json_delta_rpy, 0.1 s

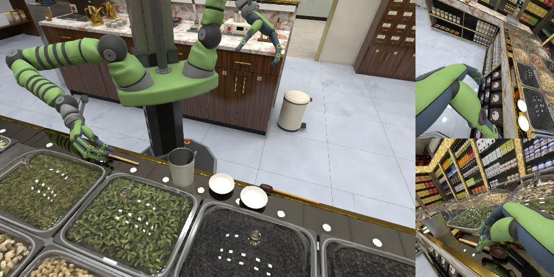R 480 -367 31, 55 62 -56, 82 -52 24, 24, tips 15 22 147, 23 60 143, 6 60 143. L 519 189 299, 53 -51 -68, -44 -85 30, 118, tips 15 27 141, 23 -110 144, 6 -110 144. Camera 1151 -308 579, -69 34 -64, 43 90 2

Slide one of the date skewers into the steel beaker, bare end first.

{"right": {"position": {"x": 0.3, "y": -0.2, "z": -2.0}}}
